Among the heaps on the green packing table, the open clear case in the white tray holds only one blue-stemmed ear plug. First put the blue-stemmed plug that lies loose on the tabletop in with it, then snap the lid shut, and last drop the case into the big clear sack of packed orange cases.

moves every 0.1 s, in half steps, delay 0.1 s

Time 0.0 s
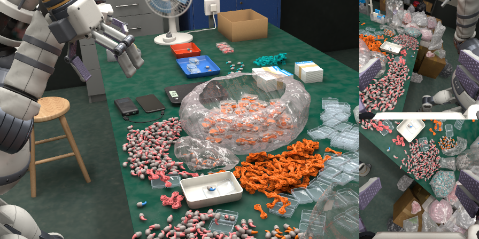C525 R461567446538592509579473445120e429544501 L436579578527526407410472466120e356581642

hold
R502502500
R508506495
R519514490498500500500e504500496
R530524483e505498493
R544536477496498500500e507498489
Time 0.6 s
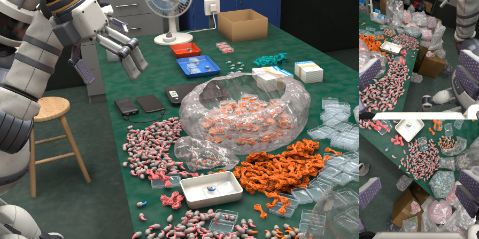C525 R464570445537592508579473446120e429544500 L436579578527526407410472466120e356581642

R558548474e511500487
R570560475496498498500e513502485
R580568478496498496500e514500484
R591582483497498494500e516500482
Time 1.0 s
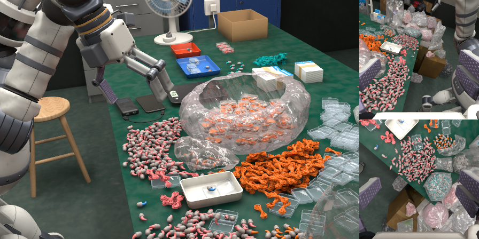C525 R478581440537593507580472448120e432544497 L436579578527526407410472466120e356581642

R598592494499500492500e516502482
R603604506499502490500e516504480
R603608522501504488500e516504480
R602614538503506488500e516502480
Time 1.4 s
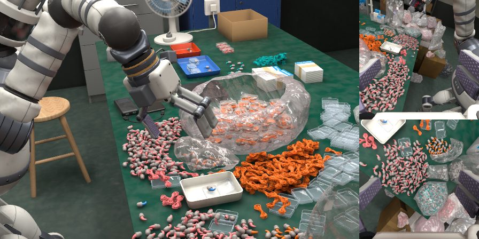C525 R498601440542591507579468447120e436544492 L436579578527526407410472466120e356581642

R598618558507508487500e516502478
R588616577509510485500e516502478
R576610595511512485500e512504481
R561600608513516487500e512502479
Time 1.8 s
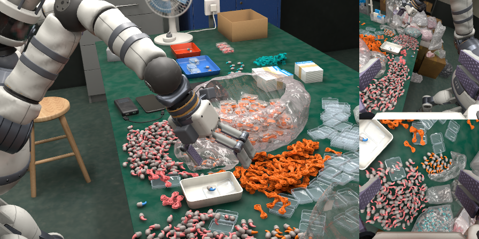C525 R516624454549587509573465441120e440545488 L436579578527526407410472466120e356581642

R544588620515518488500e510502477
R531570624513520489500e508498475
R524556614509526489500e509500473
R518532583503532488500e509500471
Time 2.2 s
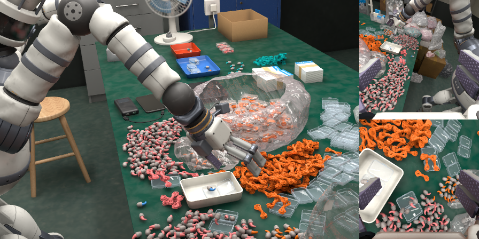C525 R523638475556583509563466430120e442546485 L436579578527526407410472466120e356581642

R513516545495536488500e509502471
R504504516489538491500e509502471
R494496503487538493500e509502473
R486492497488536497500e508502477
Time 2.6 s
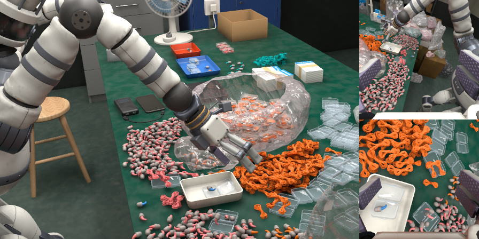C525 R525642483561578491541459419120e444547480 L436579578527526407410472466120e356581642

R476492496488532501500e508504481
R469490495488530503500e506504483
R467488495488526503500e505502485
R467490495488522505500e505504487
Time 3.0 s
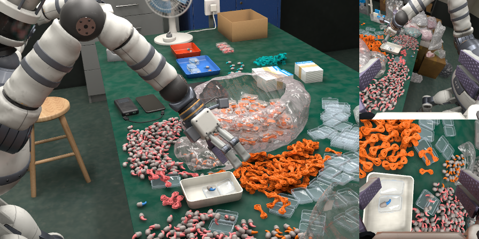C525 R519639482556577469520451415120e445547476 L436579578527526407410472466120e356581642

R469490495491518507500e505504487
R474492497493514507500e505502489
R482492498494510505500e503502494
R490496499496506502500e504502498
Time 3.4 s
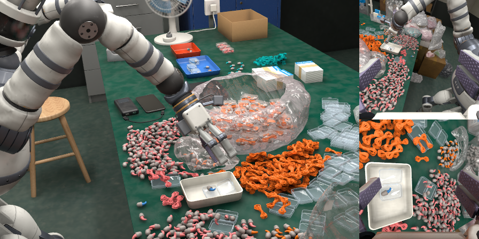C525 R514637482550577460514447416120e446547474 L436579578527526407410472466120e356581642

R496500498498504502500
hold
hold
hold
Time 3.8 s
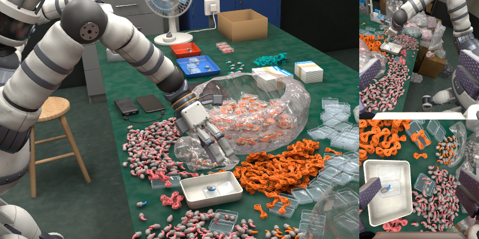C525 R513637482548577458512446416120e446548473 L436579578527526407410472466120e356581642

R486502499504500502492
R470504499509500505468
R443508498517502512500e496498426
R423512496522506518460e512526364
R403516494530506521460e516558323
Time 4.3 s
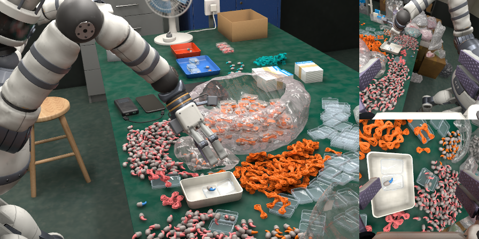C525 R505638482544582464514454412112e446548460 L436579579527526407410472466120e356581642

R391518491532508523460e506580324
R383522492535508525468e492590346
R381528494535508527469e482598365
R387528495535506525500e476604384
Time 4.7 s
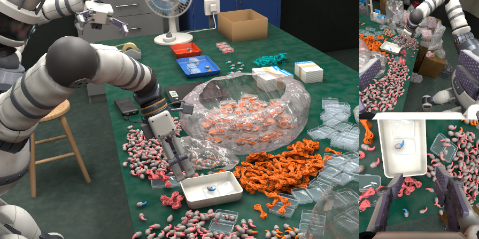C525 R483642480530594482515477404041e445564428 L436579578527526407410472466120e356581642

R397530494530506523500e474610404
R421524496522506520500e477594428
R447518495516504514500e480568458
R474508497e488536479
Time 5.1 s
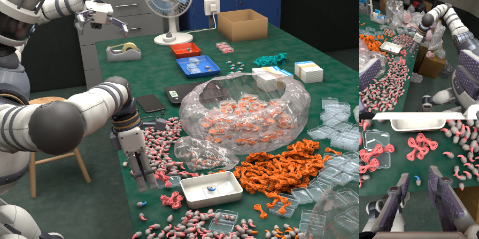C525 R465647479517599500513498401033e440583413 L436579578527526407410472466120e356581642

hold
R498502500
hold
hold
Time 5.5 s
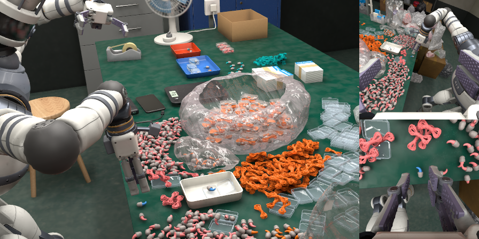C525 R462647479515599502513500401033e439584412 L436579578527526407410472466120e356581642

R500508500500500500497
R500518498500498500500e502516496
R502534498500498498492e503526494
R502546496502496498500e502532496
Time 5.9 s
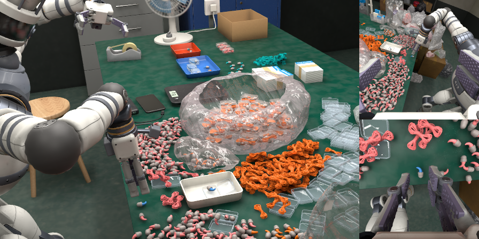C525 R462650479514599502514500401033e440587412 L436579578527526407410472466120e356581642

R500546498e502526496
R500534498500498498500
R500524498
R500518500
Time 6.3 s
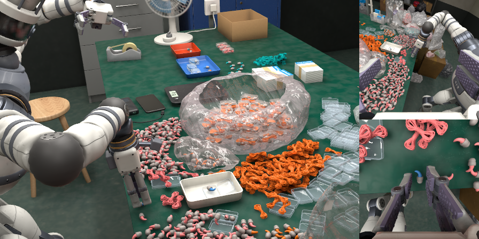C525 R463658478516599502515500401025e441590412 L436579578527526407410472466120e356581642

R500510500
hold
R500502500500500500484
hold
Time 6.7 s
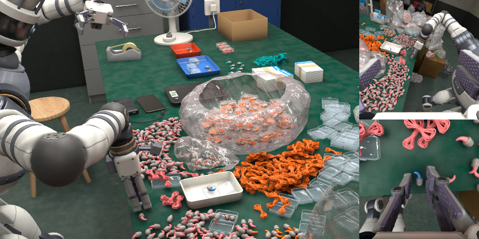C525 R462660478516599502515500401025e441590412 L436579578527526407410472466120e356581642

hold
hold
hold
hold
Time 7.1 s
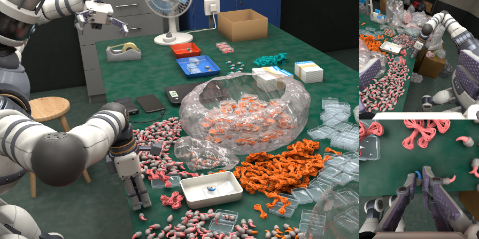C525 R462660478516599502515499401011e441590412 L436579578527526407410472466120e356581642

hold
hold
R506488499502500498500
R512474501501500494500
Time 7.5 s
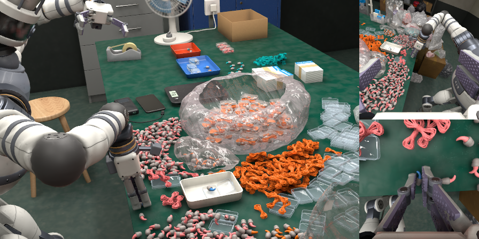C525 R463659478516599502515500401009e441590412 L436579578527526407410472466120e356581642

R524452502503500488500e491502495
R539438504502500482500e493498495
R569446507502498482500
R594466511503494486500
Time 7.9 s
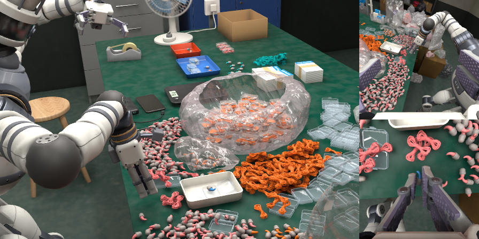C525 R470649479526596504516500401009e440590411 L436579578527526407410472466120e356581642

R610488511503494490500
R609502509501494492500
R605506507501494492500
R593506509501494492500
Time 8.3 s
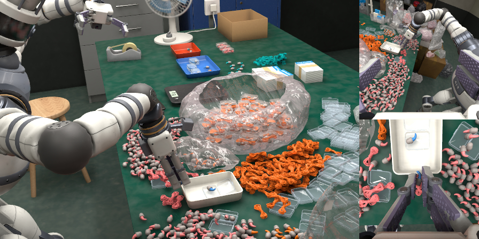C525 R489648481530595506520500402009e444587415 L436579578527527407410472466120e356581642

R571504507
R545502503501496494500
R522502502
hold
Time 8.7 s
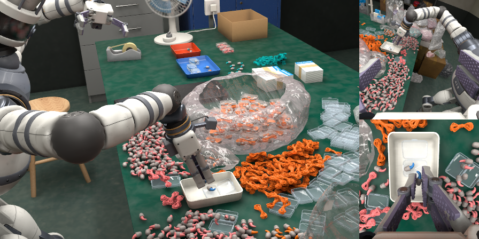C525 R502648482533594508523500403009e448585420 L436579578527526407410472466120e356581642

hold
hold
R502502500498504504500
R506506499499510508500
R514512501497518512500
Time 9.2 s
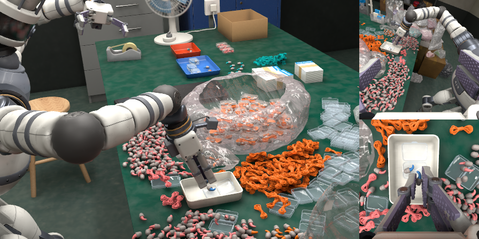C525 R502649482533594508522500402009e449585421 L436579578527526407410472466120e356581642

R516518500498522516500
R516524498498520516500
R512526499499514512500
R506524497499508506500
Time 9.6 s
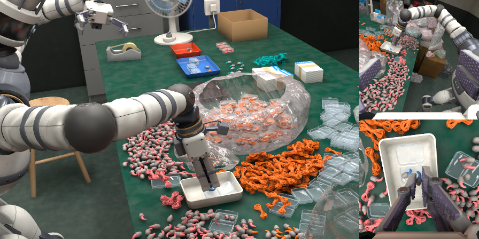C525 R506653482523597502508500400009e454584428 L436579578527526407410472466120e356581642

R502518500500504502507
R500510500
hold
hold
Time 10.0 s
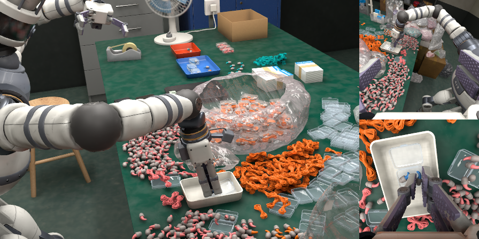C525 R506656482521598501505500400009e455584428 L436579578527526407410472466120e356581642

hold
hold
hold
hold
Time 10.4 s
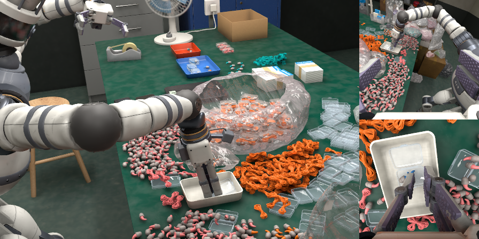C525 R506656482521598502505501400016e455584428 L436579578527526407410472466120e356581642

R500492500
R502484500498498500518
R513476507497492508500
R526478515498486516537
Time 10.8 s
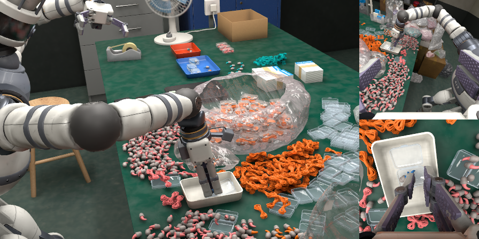C525 R506654482521598501506500400016e455584428 L436579578527526407410472466120e356581642

R539486524496482524500
R541498526497480526538
R532502523498482520500
R522502516499488512500
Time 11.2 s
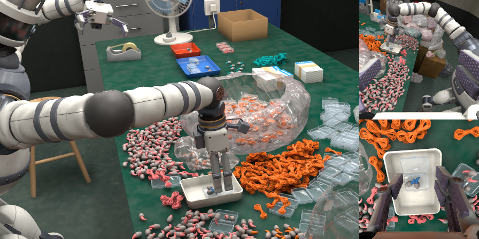C525 R513652486506600501517500401060e461583440 L436579578527527407410472466120e356581642

R511500507498494504500
hold
hold
hold
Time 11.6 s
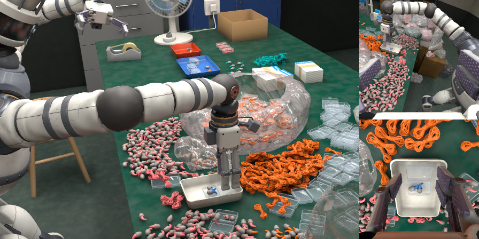C525 R516652488500600500523500403060e464584446 L436579578527526407410472466120e356581642

R502506500
R502512500
R502520500
R502522500
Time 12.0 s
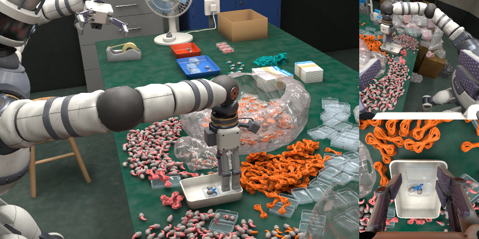C525 R516653488500600500523500403060e464584446 L436579578527526407410472466120e356581642

R500522500
R500516500
R500510500
hold
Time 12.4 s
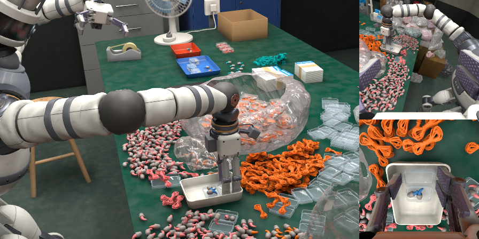C525 R516657488500600500523500403060e464586446 L436579578527526407410472466120e356581642

hold
R500500500500500500490
hold
hold
hold
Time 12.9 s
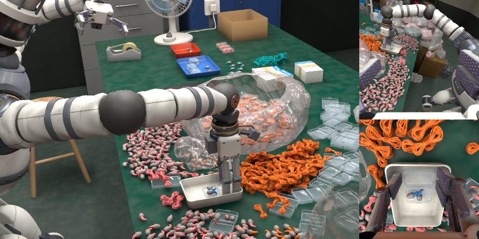C525 R516657488500600500523500403056e464586447 L436579578527526407410472466120e356581642

hold
hold
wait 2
R500498500501500494500
R498496500504500483500
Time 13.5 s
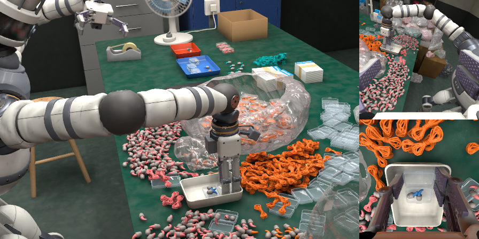C525 R516657488501600500523500403053e464586446 L436579578527526407410472466120e356581642

R496494498507500469500
R494494497510500459500
R492494497511500453500
R490494497511500451500
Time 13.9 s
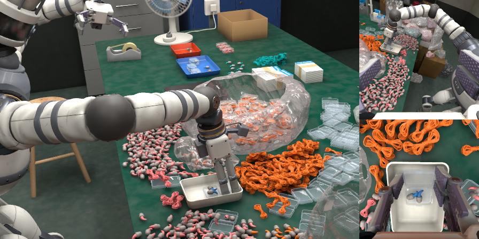C525 R515656487528596506522499403053e458584433 L436579578527526407410472466120e356581642

R488496499513500450500e461518434
R488496499513498450500e464532439
R490498497511498453500
R490500497509500455500
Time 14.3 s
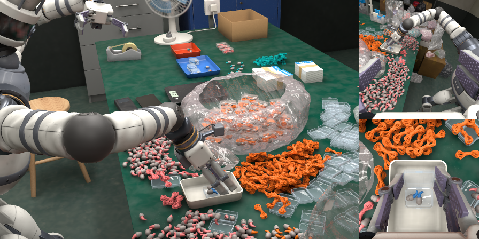C525 R513655487558580513523500403053e451589421 L436579578527526407410472466120e356581642

R492500499508500463500
R494500501506500475508
R500500500503500488500
hold
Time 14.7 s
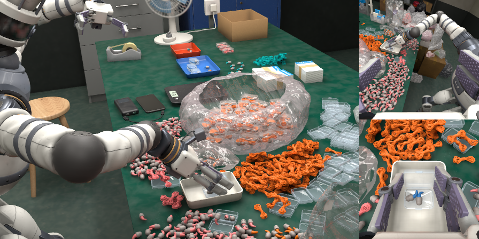C525 R511655487572567517523500403053e448593418 L436579578527526407410472466120e356581642

hold
R500502498
hold
hold
R502500500499500506500
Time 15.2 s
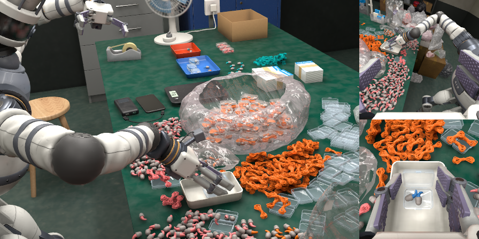C525 R512655487572567517523500403061e448594417 L436579578527526407410472466120e356581642

R502500500497500512500
R504500502494500525500
R506500501492500535500
R510498501489500545500
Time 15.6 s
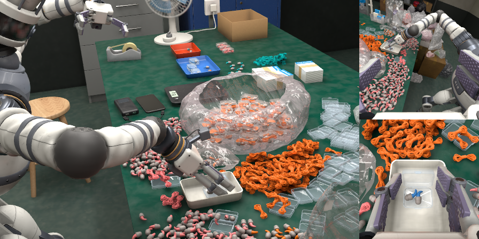C525 R512655487561578514523500403061e450590420 L436579578527526407410472466120e356581642

R510498501487500554500
R508498503488500556500
R507498505488500556500
R506498503487500552500
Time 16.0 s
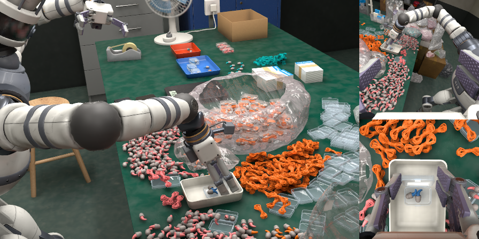C525 R514655487529595507523500403061e457583432 L436579578527527407410472466120e356581642

R504498504491500545500
R504498504493500533500
R502500502496500521490
hold
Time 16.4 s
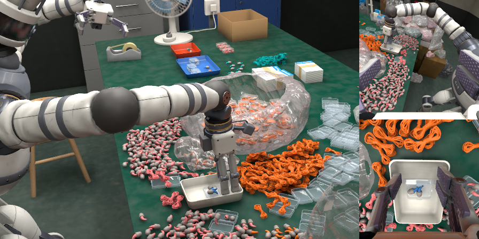C525 R515654488505600502523501403061e462583444 L436579578527527407410472466120e356581642

hold
hold
hold
hold
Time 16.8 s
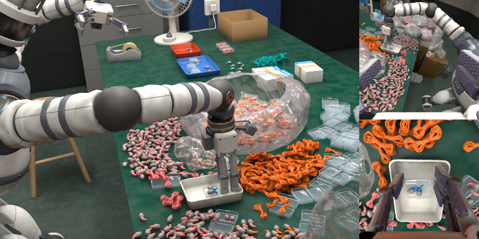C525 R515654488504600501523501403053e463583444 L436579578527526407410472466120e356581642

hold
R498500498501500494500
R496498498502500484500
R492496497505500471500
R490496497508500459500
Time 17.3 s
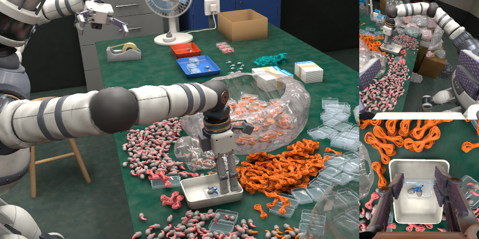C525 R515654487511599502523500403053e461583441 L436579578527526407410472466120e356581642

R487496495511500453500
R486498497513500450500e458518426
R484500498513500450500
R486500497513500450500
